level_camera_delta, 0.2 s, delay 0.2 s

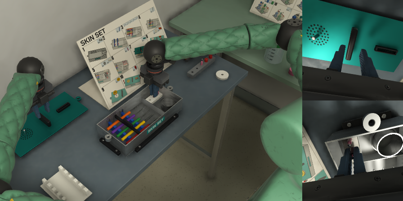R 23 1050 1082, 0 100 0, 74 0 -67, 6. L -397 1035 958, 0 100 0, 68 0 74, 32. Camera 1099, 1 71 70, 100 -1 0

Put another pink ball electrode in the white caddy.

R500507500500500500497 L500500500
